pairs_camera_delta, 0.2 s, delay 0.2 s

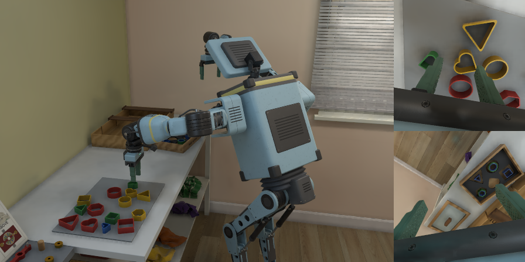R 77 -309 2084, -1 94 35, -80 20 -57, 110. L -266 195 1611, 0 94 35, -18 34 -92, 51. Base. Camera 841, 1 -94 -35

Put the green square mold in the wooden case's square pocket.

R: position x=+0 y=+0 z=+0 | L: position x=-31 y=+34 z=-93 rotation rx=-0.2 ry=+3.0 rz=+1.1 | base forward=+0 left=+0 turn_left=+0.0
